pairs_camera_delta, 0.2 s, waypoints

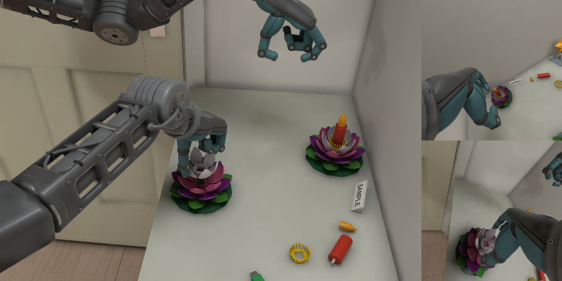R -19 35 828, 1 77 64, 65 -49 58, 44, tips 15 6 125, 15 85 125, 6 44 66, -10 41 59. L 143 -144 800, -1 80 60, -99 -7 8, 25, tips 16 -19 107, 16 -75 107, 6 -43 74, -10 -40 66. Base. Camera 647, 0 -77 -64

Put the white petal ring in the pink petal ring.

R: position x=+0 y=+0 z=+0 rotation rx=+0.0 ry=+0.1 rz=+0.0 grip=-15 thumb thumb_x=+2 thumb_y=+6 thumb_z=+0 index index_x=+0 index_y=-6 index_z=+0 middle middle_x=+0 middle_y=+0 middle_z=+0 ring ring_x=+0 ring_y=+0 ring_z=+0 | L: position x=+0 y=+0 z=+0 grip=+1 thumb thumb_x=+0 thumb_y=-1 thumb_z=+0 index index_x=+0 index_y=+0 index_z=+1 middle middle_x=+0 middle_y=+0 middle_z=+0 ring ring_x=+0 ring_y=+0 ring_z=-1
